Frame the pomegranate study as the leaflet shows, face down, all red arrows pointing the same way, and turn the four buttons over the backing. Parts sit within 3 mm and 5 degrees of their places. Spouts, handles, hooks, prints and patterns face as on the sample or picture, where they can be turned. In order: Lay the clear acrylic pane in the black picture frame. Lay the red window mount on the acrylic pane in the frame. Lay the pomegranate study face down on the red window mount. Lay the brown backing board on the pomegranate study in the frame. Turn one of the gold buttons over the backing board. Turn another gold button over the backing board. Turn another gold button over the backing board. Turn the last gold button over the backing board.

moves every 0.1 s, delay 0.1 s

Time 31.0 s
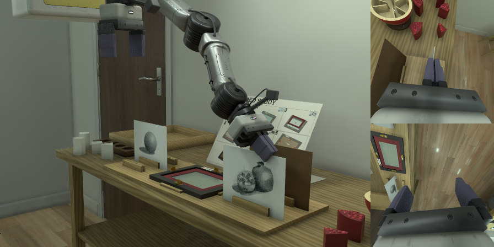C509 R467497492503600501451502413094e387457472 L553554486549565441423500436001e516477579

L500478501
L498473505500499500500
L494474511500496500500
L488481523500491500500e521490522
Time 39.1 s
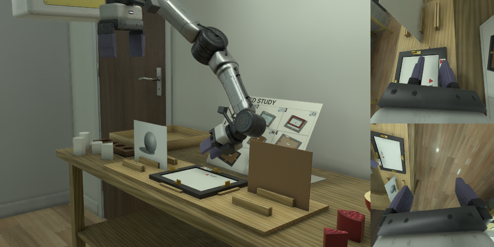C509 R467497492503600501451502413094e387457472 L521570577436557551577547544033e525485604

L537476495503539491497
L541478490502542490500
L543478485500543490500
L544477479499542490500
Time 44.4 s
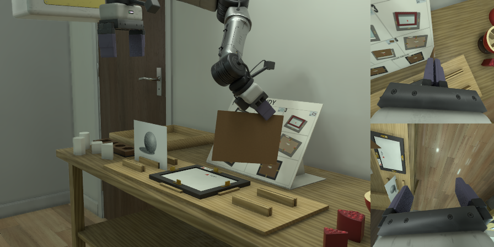C509 R467497492503600501451502413094e387457472 L562539554563573526530507405002e542457608

L471503552504457506500e501509519
L466504544505458506500e499512516
L459504534505459507500e498512512
L454505525505459507500
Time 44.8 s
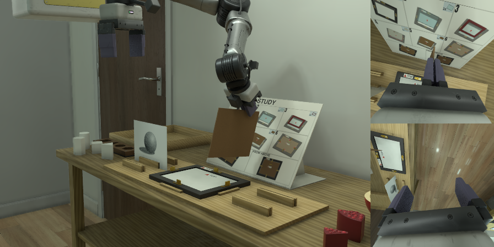C509 R467497492503600501451502413094e387457472 L550540575531574560578517439002e542461615

L450506512505458508500
L447508501505458510500
L446508490505459511500
L448508483504460511500
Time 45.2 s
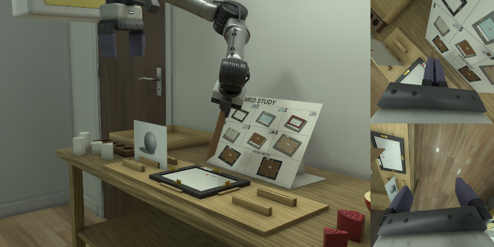C509 R467497492503600501451502413094e387457472 L529542578483570569595530493002e539469616

L450509478501461512500
L454510478499462512500e491518508
L463512482498467510500
L474513486498475507500
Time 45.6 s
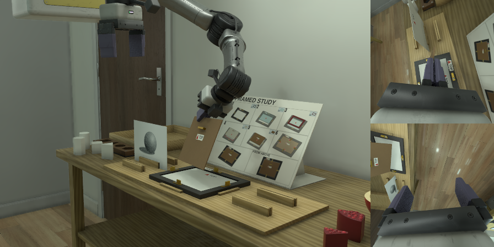C509 R467497492503600501451502413094e387457472 L509546570439563549579545541002e535476619

L484515492498485505500
L492515496499492502500
L498512498
L500508499
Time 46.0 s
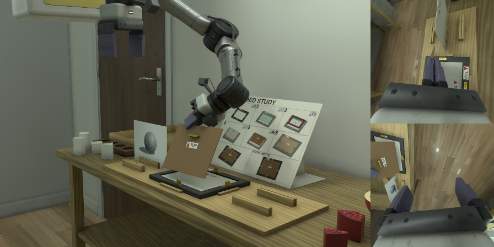C509 R467497492503600501451502413094e387457472 L503551567428560535567550555002e532481620

hold
hold
hold
L500504500
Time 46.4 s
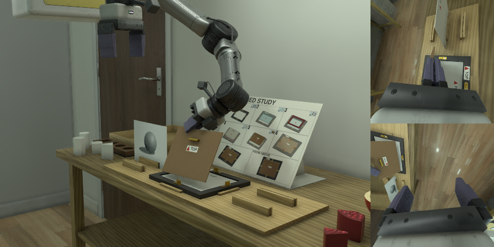C509 R467497492503600501451502413094e387457472 L503553567428560535567549555002e532481620

L499509500
L499510500
L499508500
L498504501
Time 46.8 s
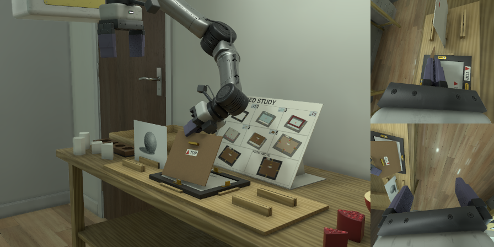C509 R467497492503600501451502413094e387457472 L503556567428560535567549555002e530483618

L497502502500500501500
L498501500501501501500
L500501498502502502500
L501501496502502502500
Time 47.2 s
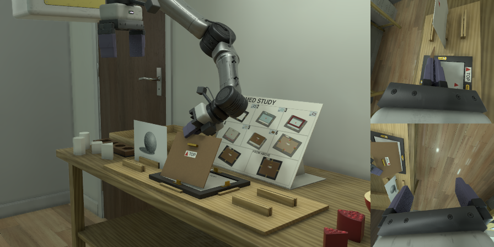C509 R467497492503600501451502413094e387457472 L502557567427558537567550555002e530484617

L502501496502502502500
L500500495502502501500
L498500495501501500534
hold
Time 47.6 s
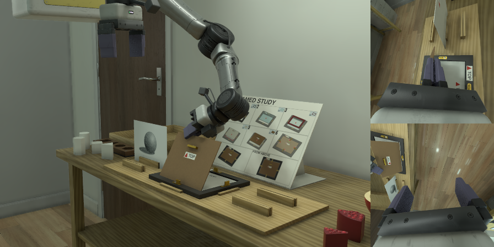C509 R467497492503600501451502413094e387457472 L503557565427556540567550554002e528484613

hold
hold
hold
hold
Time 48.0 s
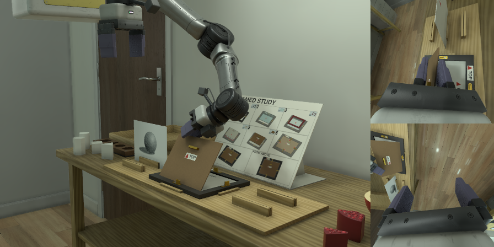C509 R467497492503600501451502413094e387457472 L502557565427556539568550554031e528485613

hold
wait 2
L502502501
L505506504
L510512508
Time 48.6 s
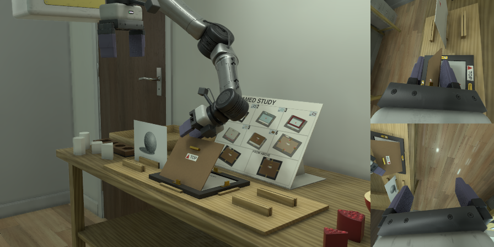C509 R467497492503600501451502413094e387457472 L503558565427556539567550554036e528485613

L514517511
L516521512
L515524512
L513526511
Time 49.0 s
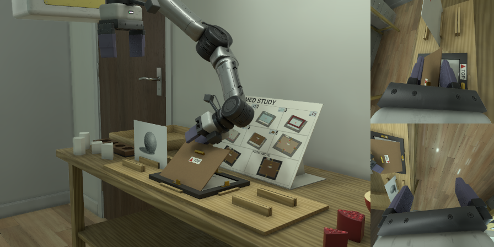C509 R467497492503600501451502413094e387457472 L509565570427556539567550555036e525488612

L511525509
L509523507
L508521505
L505518504500501500500
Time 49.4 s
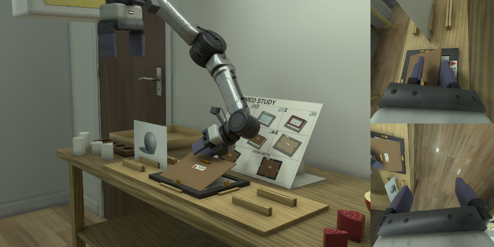C509 R467497492503600501451502413094e387457472 L513575573427555539567550555036e518493605

L504514503
L504510503
L505506503
L506503504
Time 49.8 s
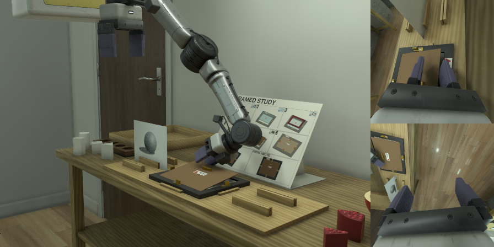C509 R467497492503600501451502413094e387457472 L515580575427555540567550554036e512495598

L506500504
L505500504
L503500502
hold
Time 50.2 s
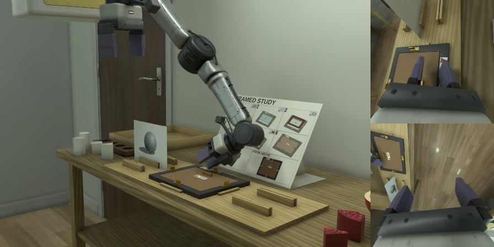C509 R467497492503600501451502413094e387457472 L517581577427555540568550554036e511495597

hold
hold
L500495500
L499490501500501499493
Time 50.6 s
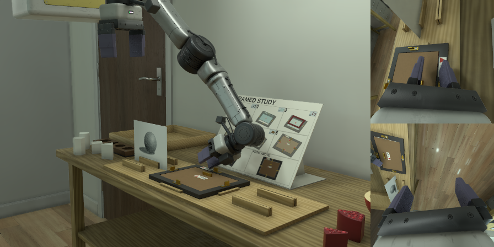C509 R467497492503600501451502413094e387457472 L517581576427555540568550554036e512495599

L497486506502507498500e527487527
L490486510503515496486
L483491513504525493500
L480497516505533490500
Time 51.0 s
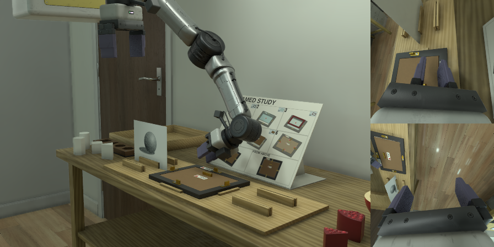C509 R467497492503600501451502413094e387457472 L514575579437557552577545544022e522490608

L480502514504537489500
L481503510503539488500
L484502505501539487500e495497481
L485502500499539487500
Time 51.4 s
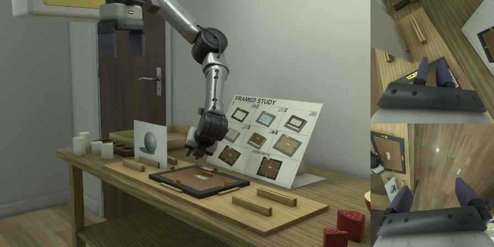C509 R467497492503600501451502413094e387457472 L506576585483561577596529499022e522489604

L484501492497539487500
L482502488496539488500
L482502483495537489500
L483504482495533490500
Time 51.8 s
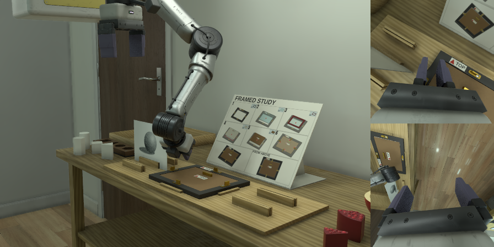C509 R467497492503600501451502413094e387457472 L499577581537562569583511446022e516490594

L487509485495524493500
L491515491497515496500
L496515497
L498511499
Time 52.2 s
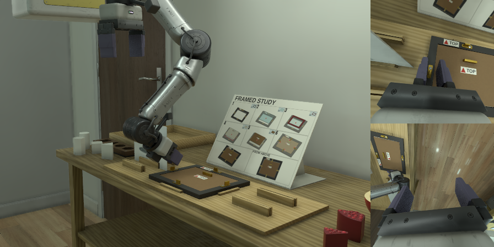C509 R467497492503600501451502413094e387457472 L495581576561561550563500422022e508493589

hold
hold
hold
L500500500500500500478
hold
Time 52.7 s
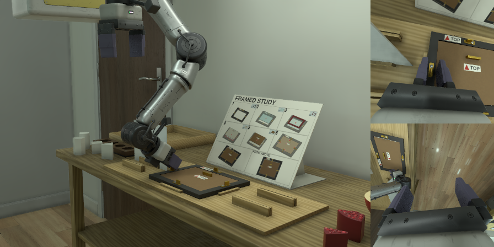C509 R467497492503600501451502413094e387457472 L494583576561561550563500422022e507494589

hold
hold
hold
hold
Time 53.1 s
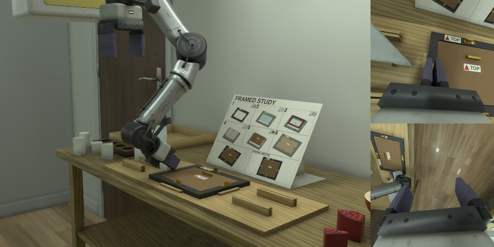C509 R467497492503600501451502413094e387457472 L494583576561561550563500422004e507494589

L500500500
hold
L500500500500497500500e500498497
L500500500500492500500
L501501500500482500500
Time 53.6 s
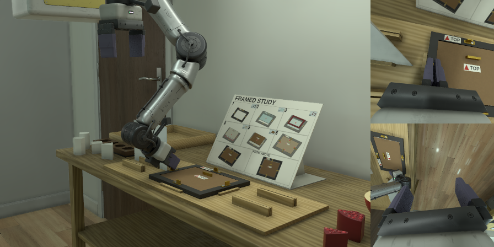C509 R467497492503600501451502413094e387457472 L494583576559561552566500425003e507494588

L501501501500471500500
L501501501500464500500
L501501501499461500500
L501501501499459500500
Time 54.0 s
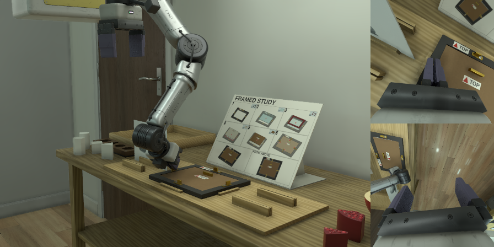C509 R467497492503600501451502413094e387457472 L494583576529561574593500463003e507495591

L501501501499457500500e507502512
L501501501499457500500
L501501501499458500500
R500500500 L501501501500459500500
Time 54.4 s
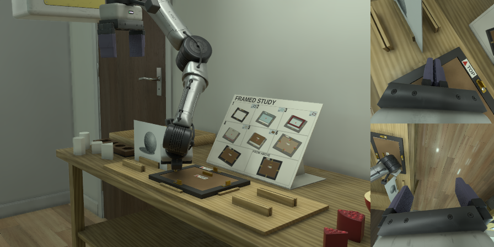C509 R467497492503600501451502413094e387457472 L494583575482561577597500522003e510496597

L501501501500460499500
L501501501500466499500
L502501501500476500500
L502501501500486500517e506498510
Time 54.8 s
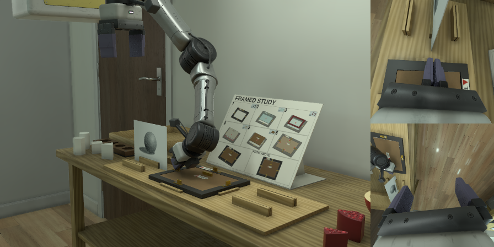C509 R467497492503600501451502413094e387457472 L494583575449561561577500564003e513497605

hold
L502501501500498499500
L501500501
L499500500500499500500
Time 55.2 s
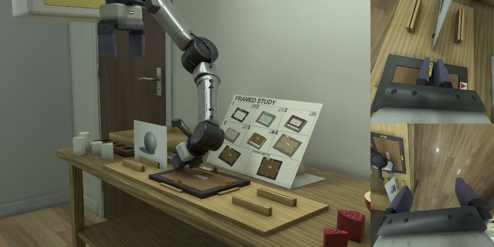C509 R467497492503600501451502413094e387457472 L495583576447562558573500568020e514497606

L499500500
hold
hold
L500495500
L500490500500501500500
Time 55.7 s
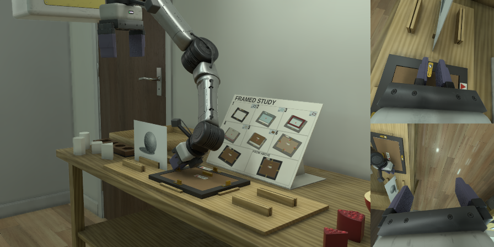C509 R467497492503600501451502413094e387457472 L494583576446561558573500568020e515497607

L502486501500507500500
L502485501500516500500
L502489500500527500500
L503494500500536500503
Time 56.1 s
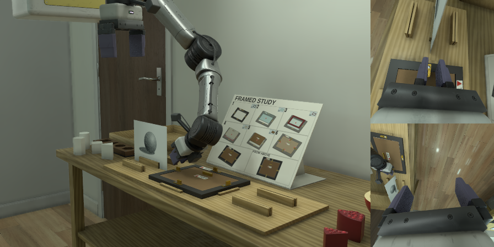C509 R467497492503600501451502413094e387457472 L495577576456562565583500556020e517494606

L503498498500541500500
L504500495500541500500e490495472
L505500491500541500500
L506500488500541500500
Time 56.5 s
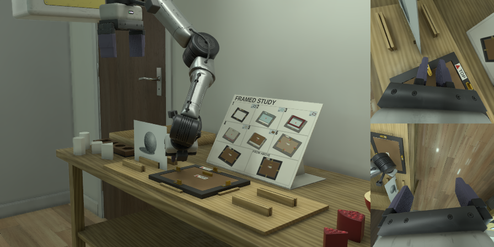C509 R467497492503600501451502413094e387457472 L496577575498562579600500502023e513492595

L505500485500541500500
L504500481500541499500
L504500477500541499500e490493477
L504500476500541500500e492491478
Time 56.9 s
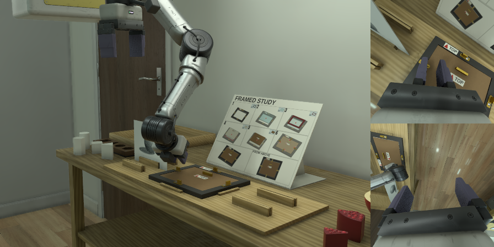C509 R467497492503600501451502413094e387457472 L499577568543562566584500445023e509490586

L505500475500542500500
L504500474500542500500
L502500473500542500500e499494492
L502500474500541500500e505501505
